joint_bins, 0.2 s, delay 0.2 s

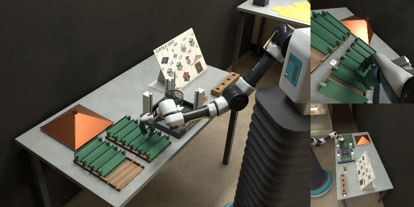R joints 31 -3 51 -35 -61 63, 587 -281 81, 1 0 -100, 63 -77 0, 15, tips 15 32 124, 24 61 126, 6 62 125, -10 40 66, -22 39 60. Torso joints 458. Base. Camera 859 1026 1222, -19 -79 -58, -97 23 1

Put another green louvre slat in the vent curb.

128 128 128 128 128 128 39 128 128 128 128 128 128 128 128 128 128 128 128 128 128 128 128 128 128 128
